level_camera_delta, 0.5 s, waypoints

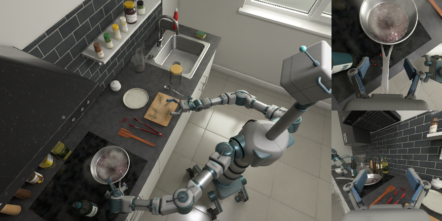R 27 1105 709, -94 -27 -23, -23 -1 97, 96. L -279 1238 224, -24 86 45, 89 1 45, 86. Base. Camera 1397, 1 85 52, 100 -1 0

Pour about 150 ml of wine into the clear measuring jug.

done
